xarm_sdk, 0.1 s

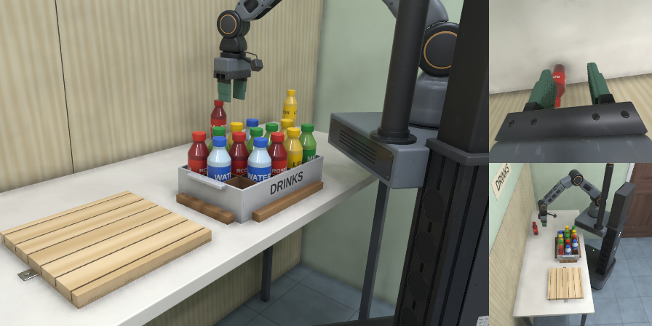R 355 414 181, 0 0 -100, -61 79 0, 48. Base. Camera -778 630 388, 92 -21 -33, -21 -98 4
arm.set_servo_cartesian([354.7, 413.7, 180.6, 180.0, 0.0, -142.6])
arm.set_gripper_position(434)
base.move(0.0, 0.0, 0.0)

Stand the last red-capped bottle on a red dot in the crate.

arm.set_servo_cartesian([409.2, 420.9, 177.4, 180.1, 0.3, -142.7])
base.move(0.2, 0.0, 0.0)
